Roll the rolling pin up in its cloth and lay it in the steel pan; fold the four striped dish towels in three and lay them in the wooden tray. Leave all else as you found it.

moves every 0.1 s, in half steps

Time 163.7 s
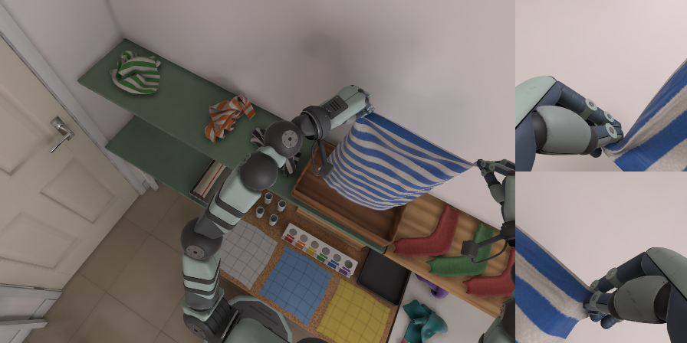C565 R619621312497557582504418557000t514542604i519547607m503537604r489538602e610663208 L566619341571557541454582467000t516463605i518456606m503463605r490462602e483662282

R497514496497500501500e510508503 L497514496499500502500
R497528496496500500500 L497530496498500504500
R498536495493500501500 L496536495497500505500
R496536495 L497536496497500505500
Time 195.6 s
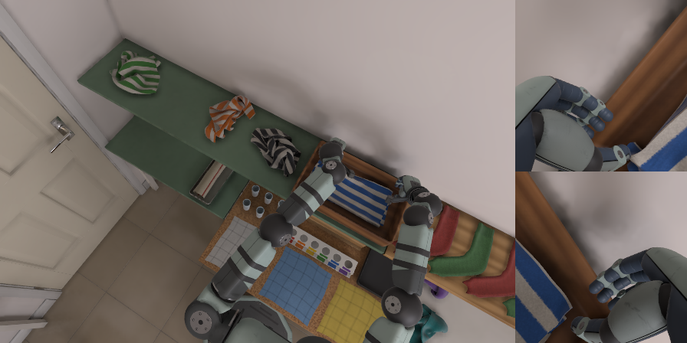C565 R636728342502600506529493595027t513520605i517559605m504559605r489559602e604693250 L585727373503600505446505416026t513480604i517441605m503441605r489441602e527696296

R491448486498486499500 L486448483500518500500e492486498
R488448484500486500500 L487450482500516500500e495490497
R488450480500486500500 L487450477500518500500e490484497
R488454475500486500500 L486454475500518500500
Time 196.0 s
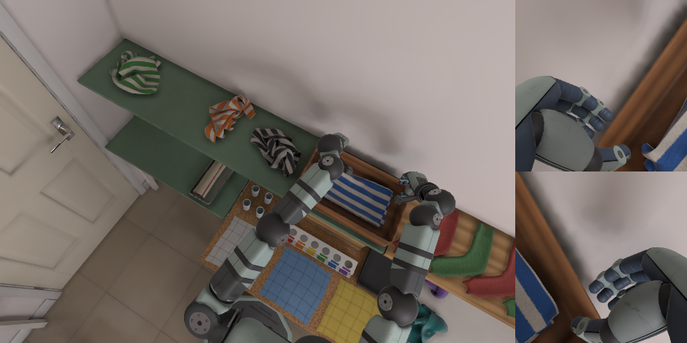C565 R634718340501600506520494598027t513520605i517559605m504559605r489559602e601692250 L583718370503600504437505422026t513480604i517441605m503441605r489441602e525691295

R487456470500488500500 L482458470500520500500
R484460466499488502500 L480458466501520498500
R482460465500488500500 L478458465499520497500
R480460466500488500500 L478460465498520499500
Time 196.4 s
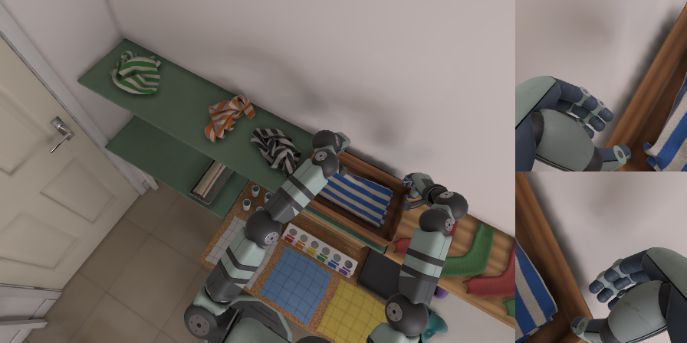C565 R631708334501600505510494599027t513520605i517559605m504559605r489559602e602685246 L579708364504600504425506434026t513480604i517441605m503441605r489441602e518683294

R481460467500488500500 L480460466500522500500
R483460468500488500500 L481460467500522500500
R483460468500488500500 L481460467500520500500
R483462468500488500500 L481462467500518500500
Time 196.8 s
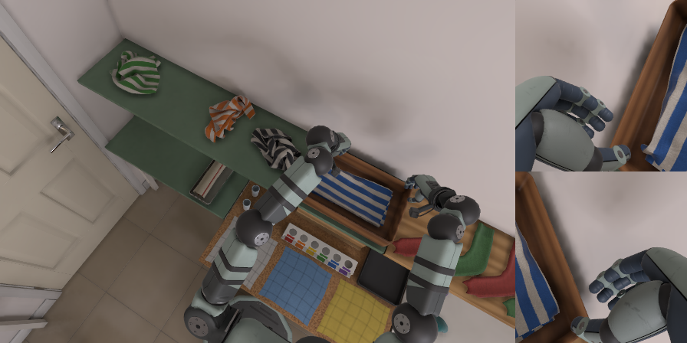C565 R628699328500600505501495600027t513520605i517559605m504559605r489559602e602679241 L576699358505600503416506446026t513480604i517441605m503441605r489441602e512677292

R489476478500492500500 L487476477500512500500
L494492490
hold
hold
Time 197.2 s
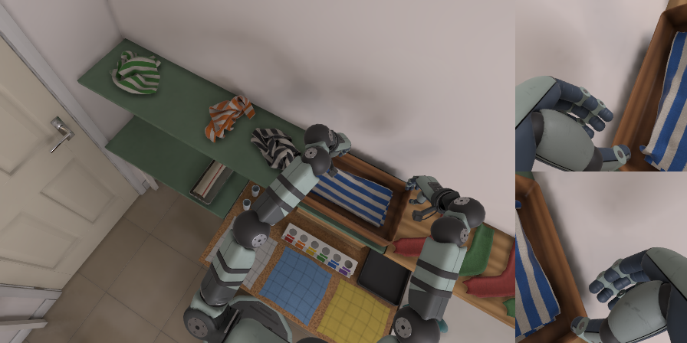C565 R627697327500600505499495600027t513520605i517559605m504559605r489559602e602677239 L575697356505600503414505449026t513480604i517441605m503441605r489441602e510676291

hold
hold
R493498492
L497498494
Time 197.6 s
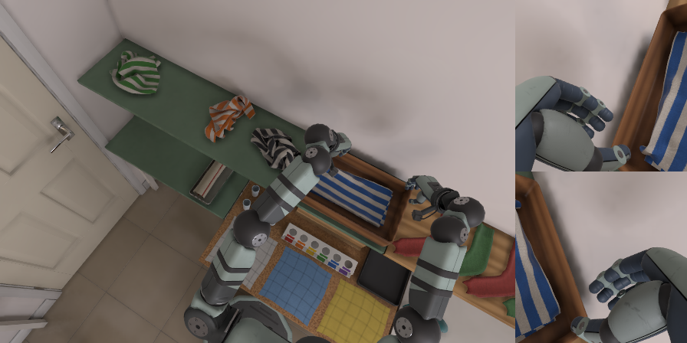C565 R627697327500600505499495600027t513520605i517559605m504559605r489559602e602677239 L575697356505600503414505449026t513480604i517441605m503441605r489441602e510675291

L498498495
hold
hold
hold
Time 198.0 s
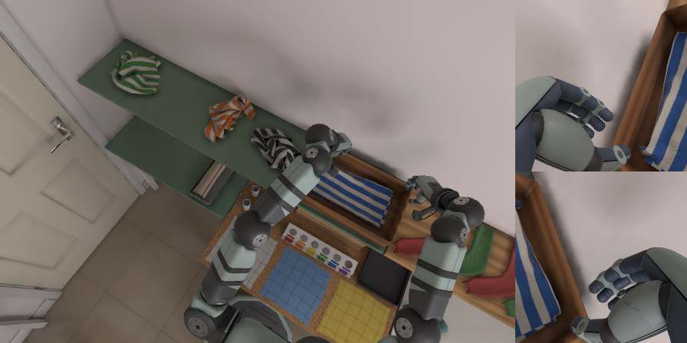C565 R627697327500600505499495600027t513520605i517559605m504559605r489559602e602677239 L575697356505600503414505449026t513480604i517441605m503441605r489441602e511676291

R484500487504496502500e510494490 L466502509
R470500479508490502500e528482465 L433504523e462500520
R464498474511488501500e542482452 L413502531
R461498475511488501500 L416504530
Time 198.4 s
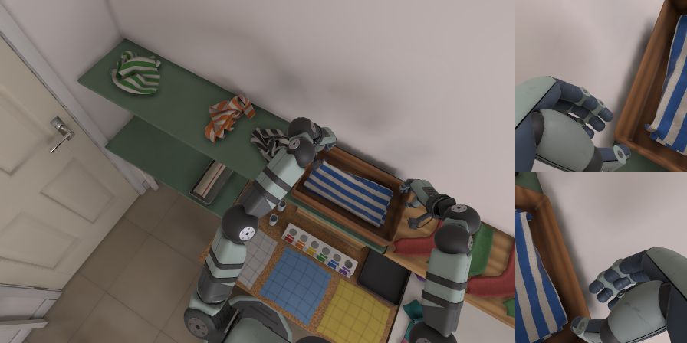C565 R622697324498599511492489599027t512520605i517559605m504559605r489559602e607674231 L562698362505600503414506449026t513480604i517441605m503441605r489441602e503675294

R465498477511488501500 L418504531
R467500478510488503500 L422504531
R468500478510488503500 L422506531
R467500478510488503500 L422506531
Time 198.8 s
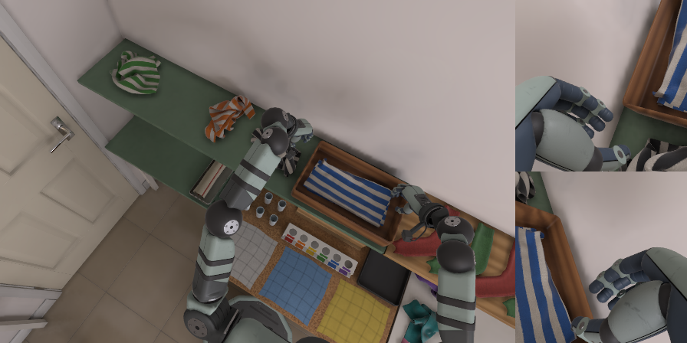C565 R616697320496598517485483597027t512520605i517559605m504559605r489559602e616673222 L548699368505600503414506449026t513480604i517441605m503441605r489441602e493675297

R465498477511488501500 L421510533
R465498477511488501500 L425516534
R465498477510488503500 L426520537
R467500478510488503500 L426520537e495530527
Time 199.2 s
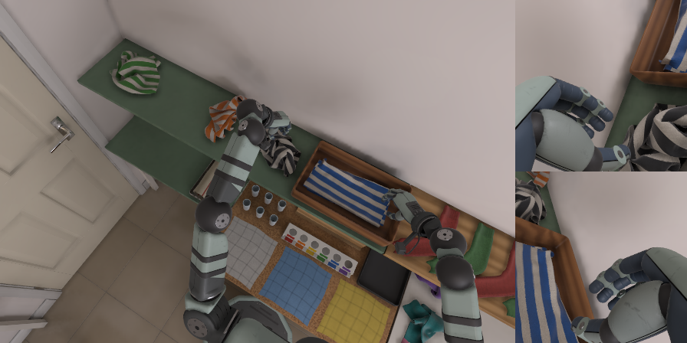C565 R607697316493597525476474594027t512520605i517559605m504559605r489559602e623675215 L530702377505600503414506449026t513480604i517441605m503441605r489441602e487677300

R467500480510488503500 L428520536
R468500478510488503500 L428520536
R468500478510488503500 L428520536
R470500479509490500500 L430518533
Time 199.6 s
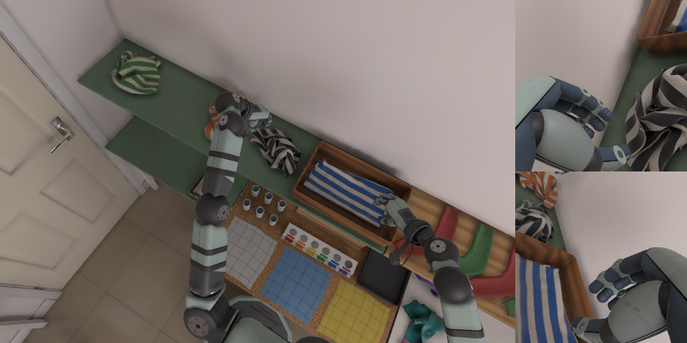C565 R601697312489594531469467589027t512520605i517559605m504559605r489559602e628677210 L515706386505600503414505449026t513480604i517441605m503441605r489441602e485684305

R479500484506494501500 L457510518
L483504502
hold
hold
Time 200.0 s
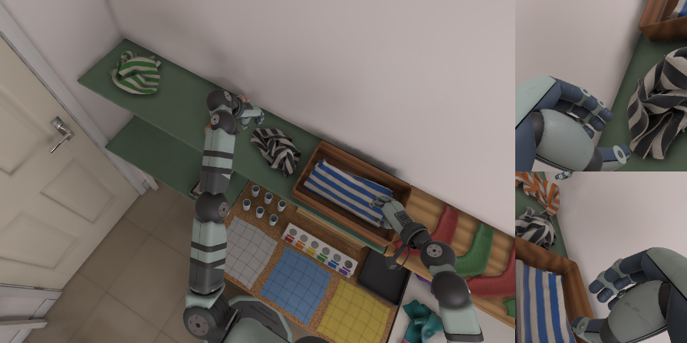C565 R599697311488594532467465588027t512520605i517559605m504559605r489559602e629678208 L511708388505600503414505449026t513480604i517441605m503441605r489441602e485688308

L504498493
hold
R500498500
R502500501
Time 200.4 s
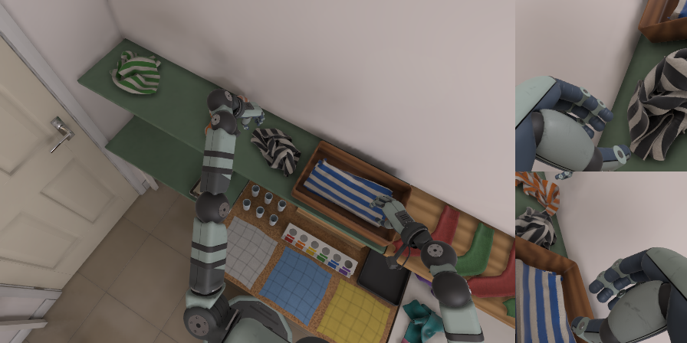C565 R599697311488594532467466588027t512520605i517559605m504559605r489559602e629678208 L511707388505600503414505449026t513480604i517441605m503441605r489441602e485688308

hold
hold
hold
R500498496
L502498492 B500501500
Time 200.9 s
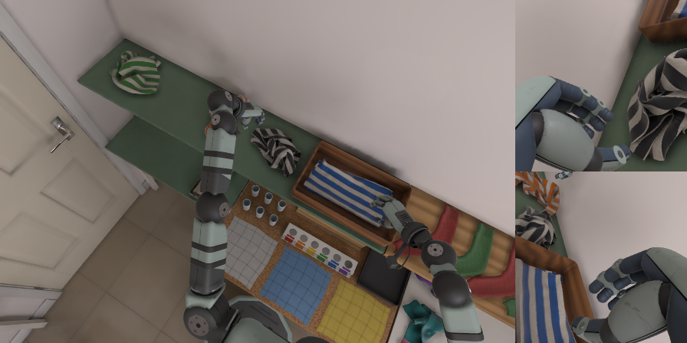C565 R599698312488594532467466588027t512520605i517559605m504559605r489559602e629678208 L511707388505600503414505449026t513480604i517441605m503441605r489441602e485688308

L505500491 B500502500
L507500490 B500504500
L508500489 B500506500
L511500488 B500507500
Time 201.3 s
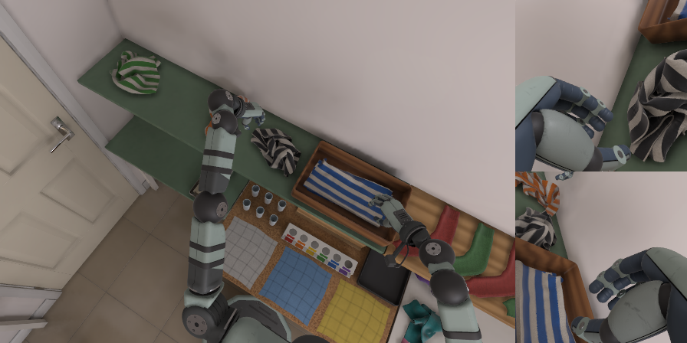C565 R598697312488594532467465588027t512520605i517559605m504559605r489559602e628678209 L512707388505600503414505449026t513480604i517441605m503441605r489441602e483687308

L512500486 B500508501
L516500483e509494496 B500510501
L521500482e509494496 B500512501
L524500481 B501513500
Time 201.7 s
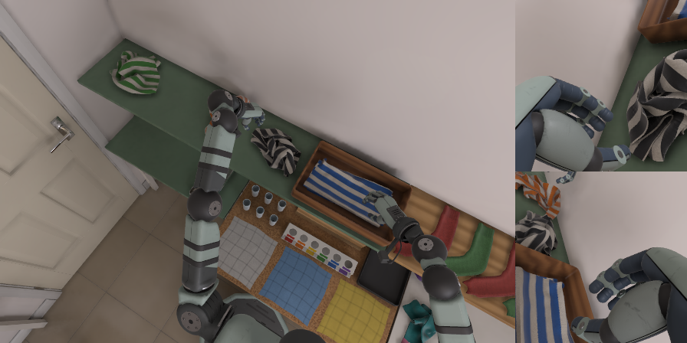C565 R594697315488594532467465588027t512520605i517559605m504559605r489559602e624678211 L512707388505600503414505449026t513480604i517441605m503441605r489441602e480684308

L524498481 B501513501
L526500482500502500500 B500514501
L527500480 B500515501
L528498477 B500516501
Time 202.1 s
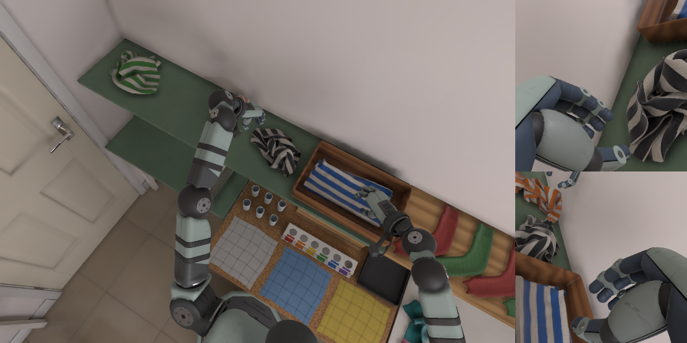C565 R588698318488594532467466588027t512520605i517559605m504559605r489559602e619678215 L512707388505600503414505449026t513480604i517441605m503441605r489441602e474681309

L528498477 B501517501
L530500478 B500517501
L529500479 B500517501
L532500479 B500517501
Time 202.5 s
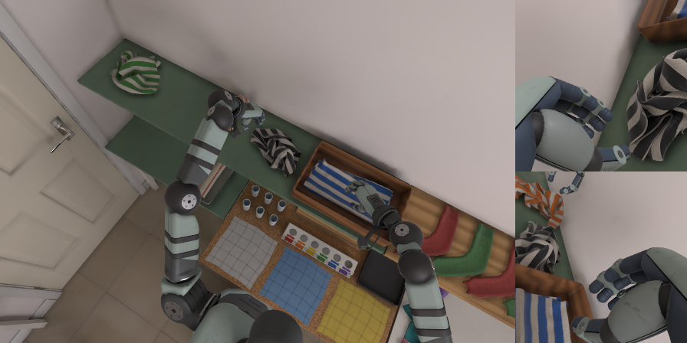C565 R582697322488594532467466588027t512520605i517559605m504559605r489559602e613678219 L511708388505600503414505449026t513480604i517441605m503441605r489441602e466679311

L533498477 B501517501
L530498478 B501517501
L529500479 B500516501
L529500479500502500500 B500516501
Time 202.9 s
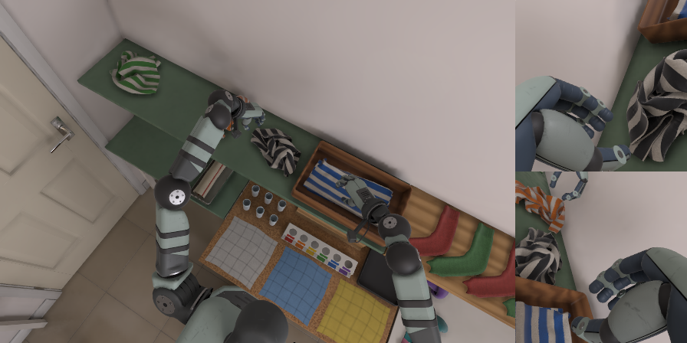C565 R575698326488594532466466588027t512520605i517559605m504559605r489559602e607678223 L512708388505600503414505449026t513480604i517441605m503441605r489441602e460678314

L527500480 B500515501
L527498480 B501514501
L523498483 B501513501
L523498483 B500511501
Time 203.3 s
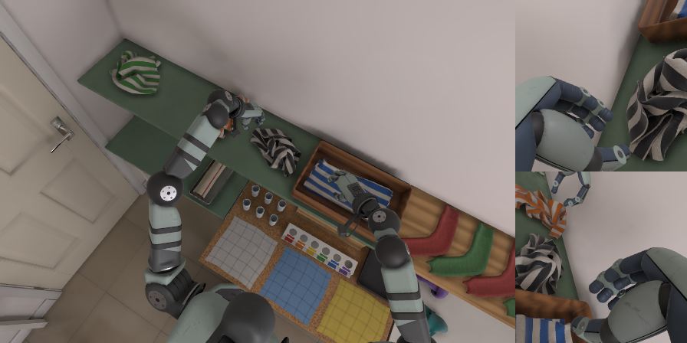C565 R570697330487594532466466588027t512520605i517559605m504559605r489559602e602678226 L511707388505600503414505449026t513480604i517441605m503441605r489441602e455677316

L522500485 B500510500
L517498486 B500509500
L515496485 B500508500
L510498490 B500506501
